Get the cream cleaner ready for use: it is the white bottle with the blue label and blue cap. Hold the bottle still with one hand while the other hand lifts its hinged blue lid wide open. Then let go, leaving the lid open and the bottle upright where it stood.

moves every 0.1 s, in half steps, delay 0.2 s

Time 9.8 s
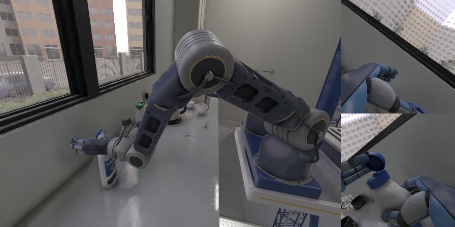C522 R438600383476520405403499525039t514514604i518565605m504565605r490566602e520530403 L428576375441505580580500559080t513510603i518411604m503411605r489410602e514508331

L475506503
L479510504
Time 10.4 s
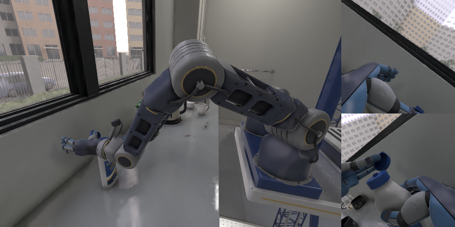C522 R438600383476520405403499525039t514514604i518565605m504565605r490566602e520530403 L419578376441505580580500559080t513511603i518411604m503411605r489410602e511513333

Rt498538485r501494499 L503498500
hold
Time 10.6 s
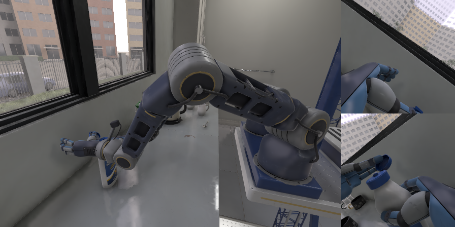C522 R438600383476520405403499525039t514514604i518565605m504565605r490566602e520530403 L419579376441505580580500560080t513511603i518411604m503411605r489410602e510515332

Rt499531491i499481496m500490498r501495499 L503496500
R504504501t499513498i500493499m500496499r500498500 L510486500
R504498501t500499500i500501500m500501500r499501500 L520476497
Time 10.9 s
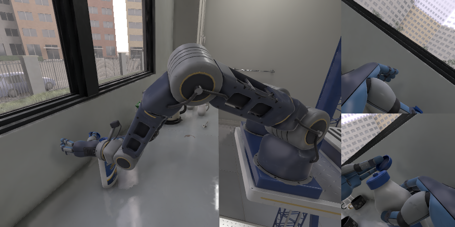C522 R438600383476520405403499525039t514514604i518565605m504565605r490566602e520530403 L419579376441505580580500560080t513511603i518411604m503411605r489410602e510515332

R504496501t500497500i500503500m500503500r499503500 L532468494499500502500
Rt500496499i500505500m500505500r500505500 L543466493
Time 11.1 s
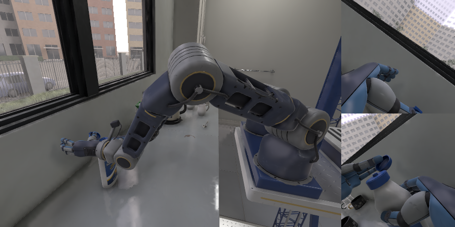C522 R438600383476520405403499525040t514513605i518565605m504566605r490566602e520530403 L419578376441505580580500560080t513511603i518411604m503411605r489410602e511513332

R503496502t500484499i500516500m500516500r500515500 L562468492
R505494506t500476498i500522499m500522500r500520500 L578474487
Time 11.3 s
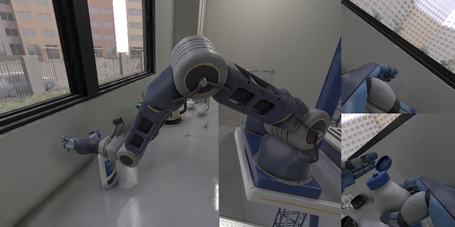C522 R438600383476521405403500525043t514511605i518567605m504567605r490568602e521529403 L422575375440505580580500560080t513511603i518411604m503411605r489410602e513510331

R507492518t499481499i500517499m500518500r500515500 L586478473e537458475
R510490533t499491499m500509500r500508500 L587484459e540464465
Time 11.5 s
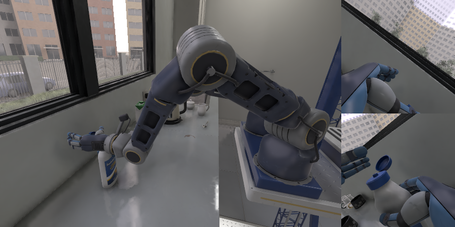C522 R438600383476521405403500525053t514507604i518572606m504572605r490573602e521529403 L428572375440505580580501560080t513511603i518411604m503411605r489410602e516505331

R515486549r500504500 L582488452
R519480563 L575490455
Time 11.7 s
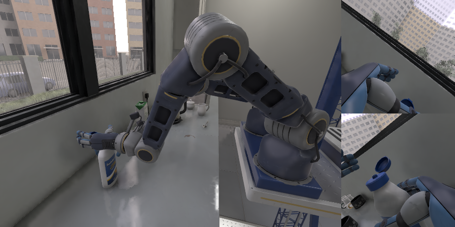C522 R439600385476521405403500525081t514490603i518588605m504588605r490586602e521529404 L438570372440505580580501560080t513511603i518411604m503411605r489410602e520500329

R524472574 L560492465
R524466580e503478535 L544496476
